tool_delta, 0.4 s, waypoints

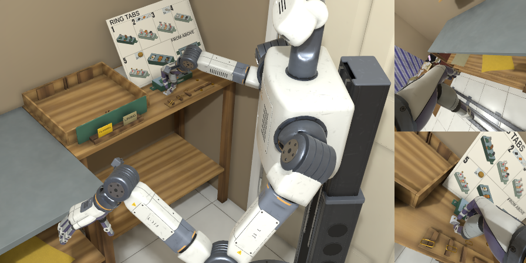R -96 1163 1746, -5 100 6, -67 -7 74, 6, tips 15 32 124, 15 62 126, 7 44 74, -10 40 66, -21 39 60. L -273 1067 904, 0 100 0, 100 0 5, 96, tips 15 12 123, 21 -106 124, 4 -106 125, -13 -107 122, -28 -104 102. Camera 1978, 1 62 78, 100 -2 0

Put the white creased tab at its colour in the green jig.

R500499509501500500499t500500500i500500500m500500500r500500500l500500500
